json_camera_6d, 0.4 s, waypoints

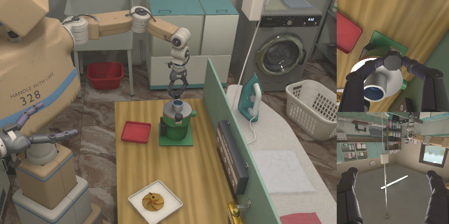R -295 19 917, 66 -39 64, -74 -48 47, 126, tips 0 -74 146, 0 74 147. L 43 -91 1741, -4 77 63, 83 -32 45, 29, tips 0 23 145, 0 -23 146. Base. Camera 1226, 5 -77 -63
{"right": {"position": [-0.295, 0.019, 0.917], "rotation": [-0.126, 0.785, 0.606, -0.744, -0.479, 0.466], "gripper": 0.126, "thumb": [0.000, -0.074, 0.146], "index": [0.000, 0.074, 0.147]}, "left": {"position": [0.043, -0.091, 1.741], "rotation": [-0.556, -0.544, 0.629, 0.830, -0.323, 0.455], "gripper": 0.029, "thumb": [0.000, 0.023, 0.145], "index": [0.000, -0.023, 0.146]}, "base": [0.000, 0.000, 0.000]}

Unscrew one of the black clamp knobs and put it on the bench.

{"right": {"position": [-0.295, 0.019, 0.917], "rotation": [-0.124, 0.786, 0.606, -0.744, -0.478, 0.467], "gripper": 0.126, "thumb": [0.000, -0.074, 0.146], "index": [0.000, 0.074, 0.147]}, "left": {"position": [0.042, -0.092, 1.741], "rotation": [-0.996, -0.082, 0.021, 0.068, -0.625, 0.778], "gripper": 0.014, "thumb": [0.000, 0.005, 0.138], "index": [0.000, 0.004, 0.134]}, "base": [0.000, 0.000, 0.000]}
